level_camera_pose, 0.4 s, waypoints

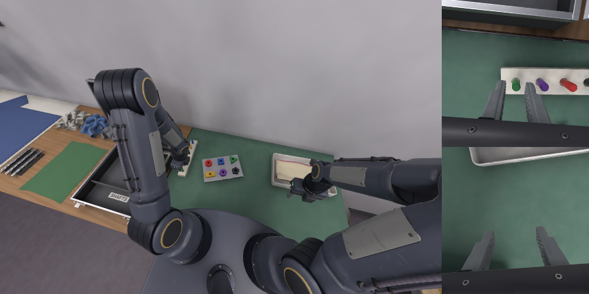R 316 622 190, 0 100 0, 97 0 -24, 54. L -214 705 375, -19 98 4, 25 1 97, 24. Base. Head 14 54. Camera 1578, 0 81 58, 100 0 0
R579655298500600500597500476054 L446676344481598504525501597024 B500500500 E500500

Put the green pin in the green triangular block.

L447682344481598504525501597024 E500499
